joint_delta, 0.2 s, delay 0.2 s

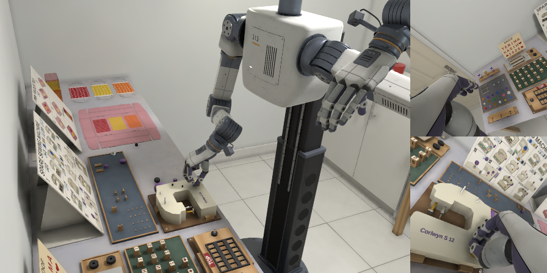R joints 3 13 -60 114 -28 -98 78, 348 -30 68, 1 1 -100, 92 -38 0, 0, tips 25 48 120, 23 55 125, 6 59 124, -10 43 57, -22 41 51. L joints -49 74 100 122 96 -102 17, 321 474 534, 0 0 -100, -100 0 0, 96, tips 15 12 123, 21 -106 124, 4 -106 125, -13 -107 122, -28 -104 102. Torso joints 836. Base. Camera 939 921 859, -48 -74 -48, -85 53 4

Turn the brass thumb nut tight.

R511553485529551565435535t485469504i501514501m501509501r500498509l501498508 L501501502502501498503500 B500500500
